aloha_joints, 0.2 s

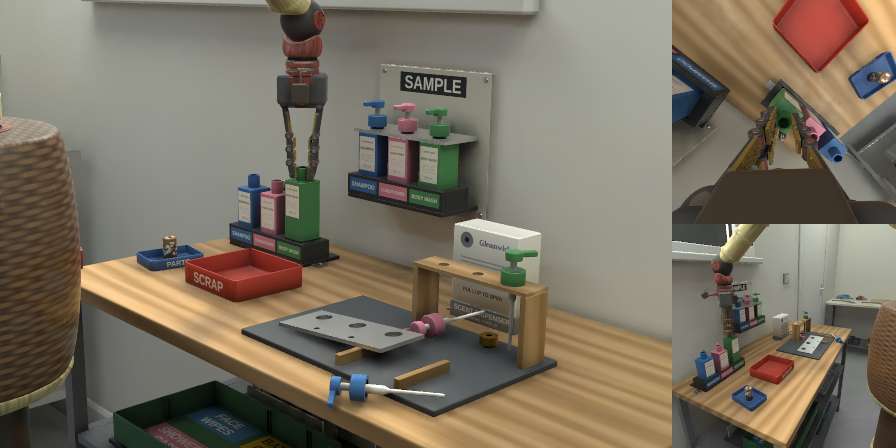R joints -26 62 -1 71 0 48 147, 708 340 185, 0 0 -100, -86 51 0, 22. Torso joints 420. Base. Camera -69 -1326 517, 44 87 -23, 89 -45 1
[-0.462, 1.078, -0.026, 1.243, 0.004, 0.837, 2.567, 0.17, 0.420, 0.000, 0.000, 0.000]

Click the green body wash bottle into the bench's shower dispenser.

[-0.462, 1.081, -0.022, 1.245, 0.004, 0.828, 2.567, 0.11, 0.420, 0.000, 0.000, 0.000]
